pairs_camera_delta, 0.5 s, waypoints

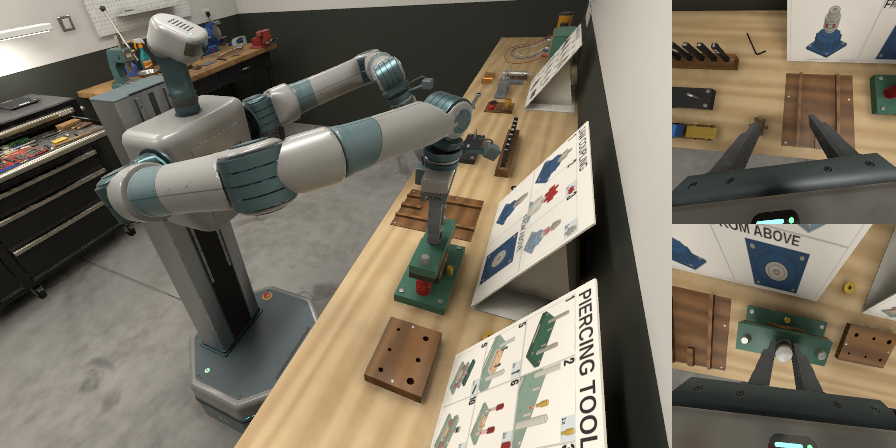R 213 19 786, 9 80 60, -39 58 -72, 29. L 269 -198 1067, 50 76 42, -26 59 -76, 91. Base. Camera 629, -10 -80 -59

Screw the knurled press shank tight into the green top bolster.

R: position x=+0 y=+0 z=+0 rotation rx=+6.1 ry=+57.1 rz=+42.1 grip=-29 | L: position x=+0 y=+0 z=+0 | base forward=+0 left=+0 turn_left=+0.0
